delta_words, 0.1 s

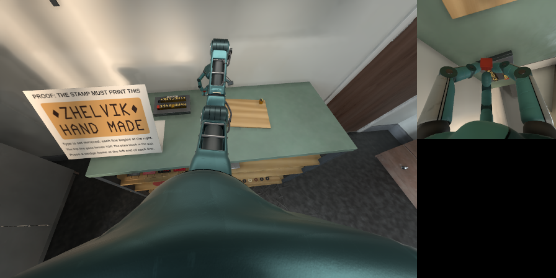R -28 501 590, -49 87 -1, -62 -35 -70, 12, tips 0 -20 152, 16 9 151, -5 3 146. Base. Camera 599, 0 86 51, 100 0 0

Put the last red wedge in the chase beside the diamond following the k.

R left 61 away 2 ccw 5 close 12t500510495i487493494m500500500
